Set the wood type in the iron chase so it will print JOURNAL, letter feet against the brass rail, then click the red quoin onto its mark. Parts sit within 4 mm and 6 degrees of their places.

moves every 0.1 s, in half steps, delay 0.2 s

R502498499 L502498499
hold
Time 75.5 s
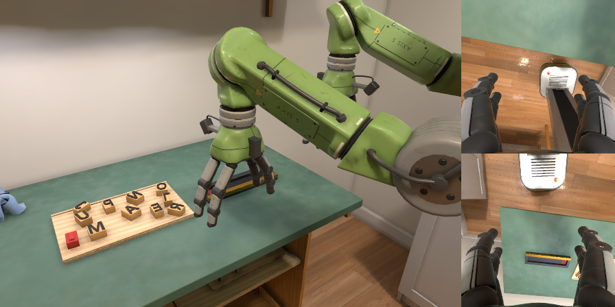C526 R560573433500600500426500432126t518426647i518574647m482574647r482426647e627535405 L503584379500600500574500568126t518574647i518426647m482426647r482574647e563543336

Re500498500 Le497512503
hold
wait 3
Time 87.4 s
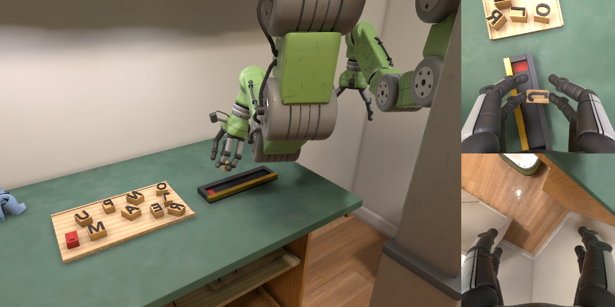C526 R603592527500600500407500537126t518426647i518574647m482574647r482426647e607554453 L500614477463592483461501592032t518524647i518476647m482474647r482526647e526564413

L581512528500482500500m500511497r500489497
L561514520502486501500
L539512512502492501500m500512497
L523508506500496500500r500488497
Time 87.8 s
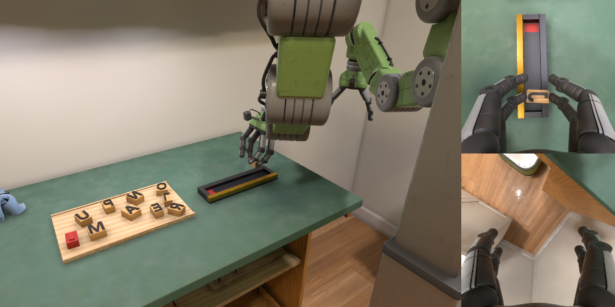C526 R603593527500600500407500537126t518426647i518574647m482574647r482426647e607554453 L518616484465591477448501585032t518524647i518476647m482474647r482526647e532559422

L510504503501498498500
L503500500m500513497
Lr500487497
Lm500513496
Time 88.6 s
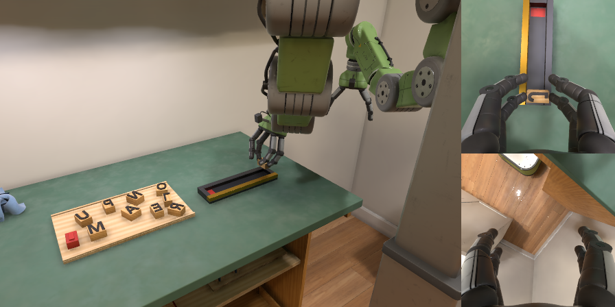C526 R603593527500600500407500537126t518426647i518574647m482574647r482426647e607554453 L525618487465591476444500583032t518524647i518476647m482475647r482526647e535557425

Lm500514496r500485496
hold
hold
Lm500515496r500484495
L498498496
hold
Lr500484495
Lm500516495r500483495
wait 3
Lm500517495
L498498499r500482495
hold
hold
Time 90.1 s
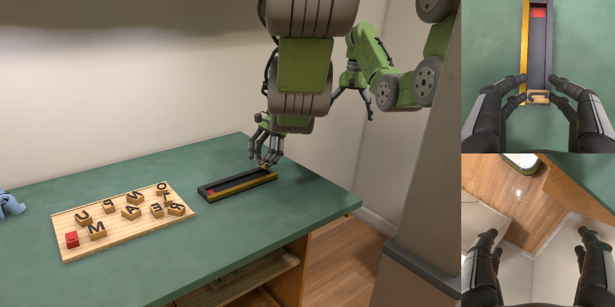C526 R603593527500600500407500537126t518426647i518574647m482574647r482426647e607554453 L524618487465591476444500583032t518524647i518476647m482475647r482525647e535558425

Lm500518495
hold
Lr500481494
Lm500518494
Lm500519494
hold
Lr500480494
hold
hold
Lm500520494
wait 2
L500500497r500479493
Lm500521493
L500498497500502500500
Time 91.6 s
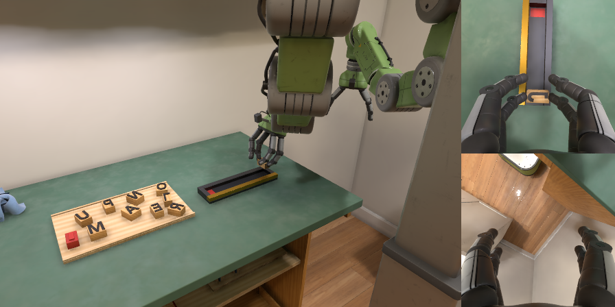C526 R603593527500600500407500537126t518426647i518574647m482574647r482426647e607554453 L524618487465591476444500583032t518524647i518476647m482475647r482525647e535557425

hold
hold
Lr500478493
Lm500522493
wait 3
Lm500523492r500478492
hold
Lr500477492
L500498497500498500500
hold
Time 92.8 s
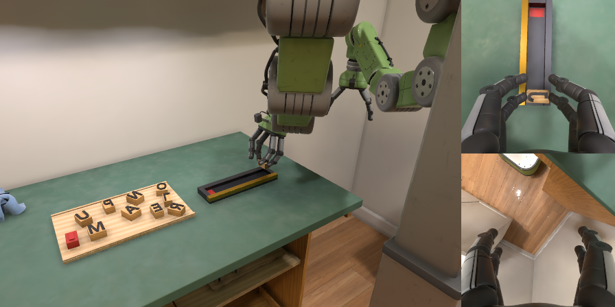C526 R603593527500600500407500537126t518426647i518574647m482574647r482426647e607554453 L524618487465591476445500583032t518524647i518476647m482475647r482525647e535557425

Lm500524492
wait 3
Lm500524491r500476492
hold
Lm500525491
hold
Lr500476491
hold
Lm500525491
L501498496r500475491
L502498494m500526491
L502500491
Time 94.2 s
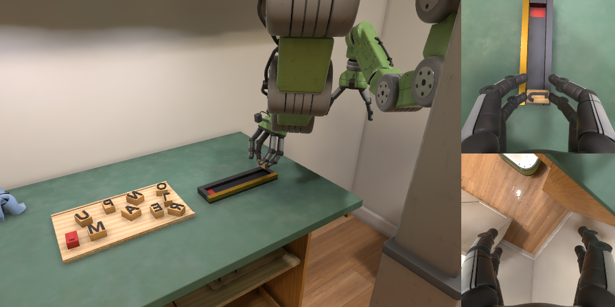C526 R603593527500600500407500537126t518426647i518574647m482574647r482426647e607554453 L524618487465591476444500583032t518524647i518476647m482475647r482525647e535557426

L502504491
L502508491m500526490
L502512494
L501516496r500474491
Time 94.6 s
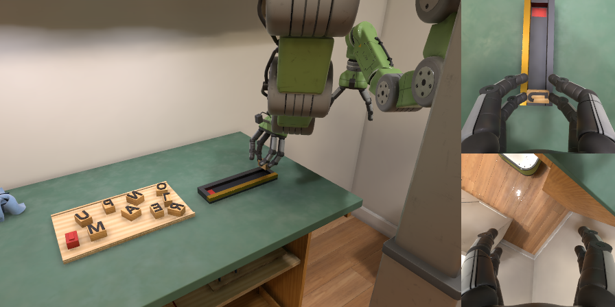C526 R603593527500600500407500537126t518426647i518574647m482574647r482426647e607554453 L525619486465591476444500583032t518524647i518476647m482475647r482525647e535558425

L500518497
L500518497m500527490
L503512497r500474490
L504506498
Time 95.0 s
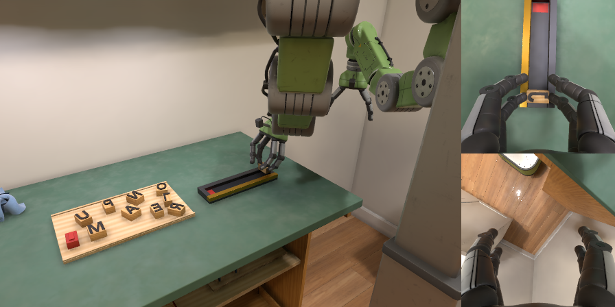C526 R603593527500600500407500537126t518426647i518574647m482574647r482426647e607554453 L525622486465591476444500583032t518524647i518476647m482475647r482525647e535559424

hold
L501500498
Lr500473490
R500498497
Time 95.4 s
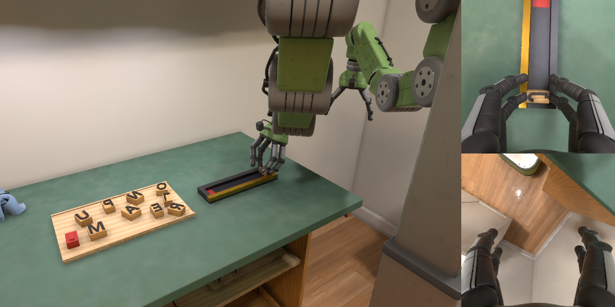C526 R603593527500600500407500537126t518426647i518574647m482574647r482426647e607554453 L526624486465591476444500583032t518524647i518476647m482475647r482525647e535559425

hold
Lm500528490
Lt500503500i500497500m500525490r500475490
Lt500508500i500492500m500519492r500481492
Lt500510500i500490500m500516493r500485493
Lm500514494r500486494
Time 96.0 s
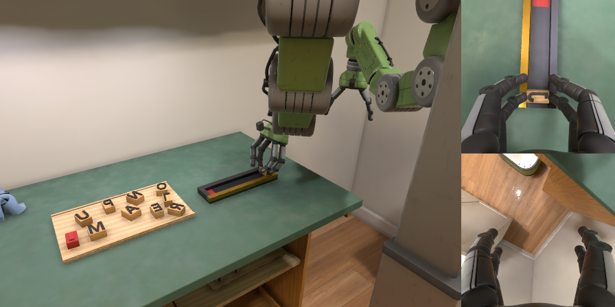C526 R603592527500600500407500537126t518426647i518574647m482574647r482426647e607554453 L526624486465591476444500583034t518525647i518475647m482475647r482525647e535559425

Lm500513495r500488495
Lm500511496r500489496
Lm500509496r500490496
Lm500508497r500492497
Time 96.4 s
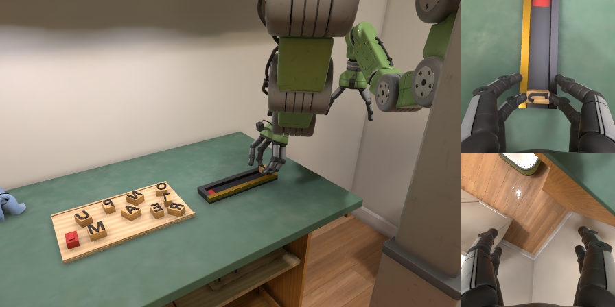C526 R603593527500600500407500537126t518426647i518574647m482574647r482426647e607554453 L526625486465591476444500583052t518534647i518466647m482475645r482526645e535559425

Lm500506498r500493498
Lm500505499r500495499
Lm500504499r500496500
Lm500502500r500498500
Lm500501500r500499500
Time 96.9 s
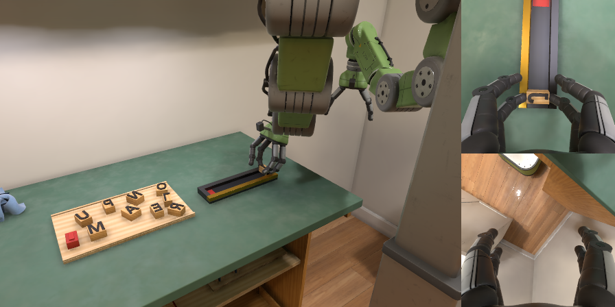C526 R603592527500600500407500537126t518426647i518574647m482574647r482426647e607554453 L526625486465591476444500583052t518534647i518466647m482474645r482526644e535559425

Lm500499501r500500501
Lm500498501r500501501
Lm500497501r500503501
Lm500496501r500504501
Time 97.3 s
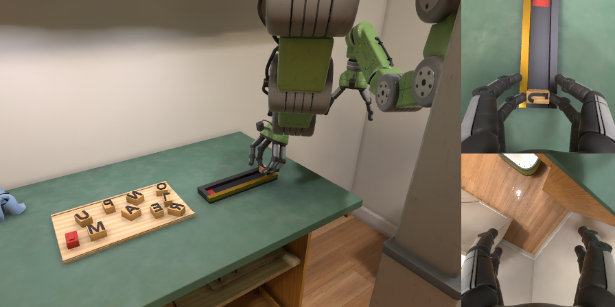C526 R603593527500600500407500537126t518426647i518574647m482574647r482426647e607554453 L526625486465591476444500583052t518534647i518466647m482473645r482527645e535559425

Lm500495501r500505501
Lr500505501
Lm500496500r500505500
hold
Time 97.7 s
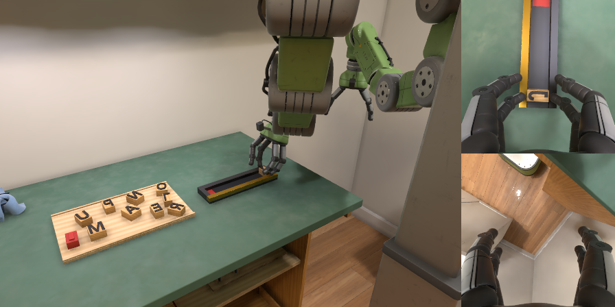C526 R603592527500600500407500537126t518426647i518574647m482574647r482426647e607554453 L526624486465591476444500583052t518534647i518466647m482469646r482530646e535559425

Lm500497500r500504500
L498498496t500497500i500503500m500501500r500499500
L500488497t500495499i500507499m500506499r500494499
L497476497500502500500t500489498i500515497m500516497r500484497
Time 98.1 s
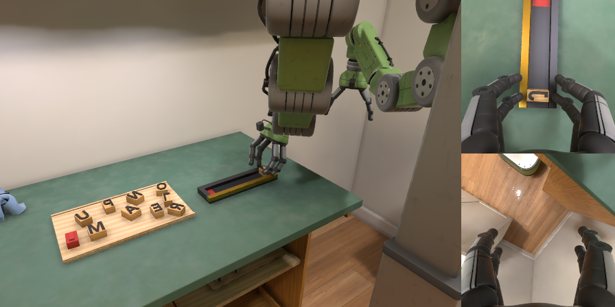C526 R603593527500600500407500537126t518426647i518574647m482574647r482426647e607554453 L526624486465591476444500583052t518534647i518466647m482466646r482534646e535559425

L487462494t500484496i500523494m500524494r500476494
L471454488500504500500t500503501i500496501m500497501r500503501
L446458481500508500500t500508502
L419470472500512500500
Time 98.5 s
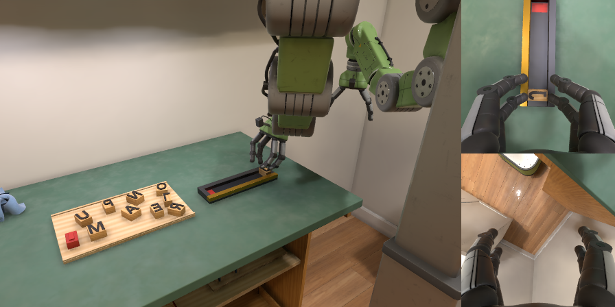C526 R603593527500600500407500537126t518426647i518574647m482574647r482426647e607554453 L525620486465591477445500583029t518524645i518479644m482479644r482521644e535559424

L395484464500514500500
L377494460500516500500i500498500
L371500458499518502500
L371500458499518502500
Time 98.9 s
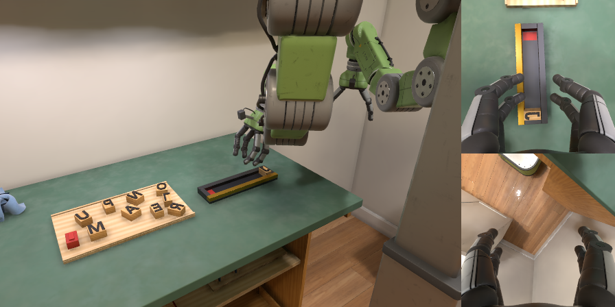C526 R603592527499600500407500537126t518426647i518574647m482574647r482426647e607554453 L509613481464591480452500588046t518531647i518469647m482470646r482530646e528562416

L370500459499518502500
L371502458500518503500
L373506459500518503500
L376510459500518503500
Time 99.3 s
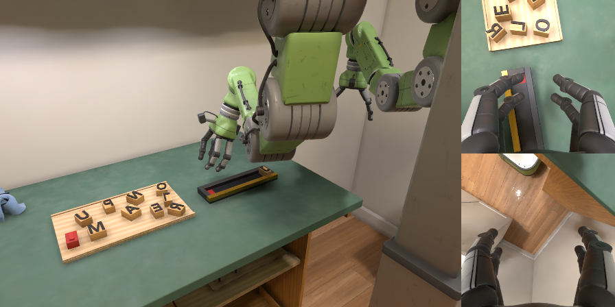C526 R603592527499600500407500537126t518426647i518574647m482574647r482426647e607554453 L481614472462591485464501593047t518531647i518469647m482469646r482531646e519566406

L387514463500516503500
L406516469500514503500
L434512479500510503500
L462510486502506501500
